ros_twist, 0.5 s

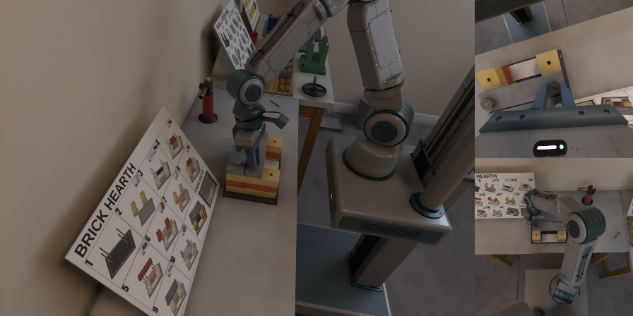R 417 154 122, -20 3 -98, 18 98 0, 24. Base. Camera 397 753 683, 8 -73 -68, -98 -17 6

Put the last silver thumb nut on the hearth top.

twist: {linear: {x: 0.002, y: 0.002, z: 0.004}, angular: {x: 0.00, y: 0.00, z: 0.00}}
gripper: {position: 0.039}
cmd_vel: {linear: {x: 0.000, y: 0.000}, angular: {z: 0.000}}
